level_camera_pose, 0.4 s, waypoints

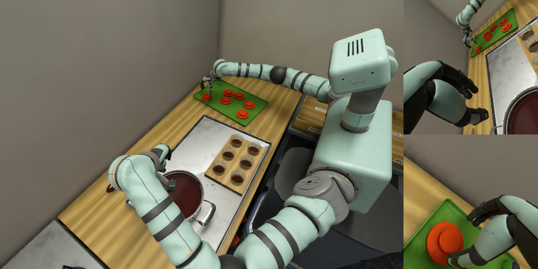R 18 706 962, 1 100 -1, -69 1 72, 56, tips 13 5 105, 18 74 106, 4 74 105. L -121 508 321, -1 98 18, -18 17 -97, 27, tips 12 -19 105, 17 -58 105, 4 -59 105. Base. Camera 772, -1 76 65, 100 2 0
R505677490501600499431501572056t500500500i500500500m500500500 L470627330499598518482517403027t500500500i500500500m500500500 B500500500

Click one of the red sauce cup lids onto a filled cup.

R504678491501600500431501573057 L470627330499598518482517403026i499500500
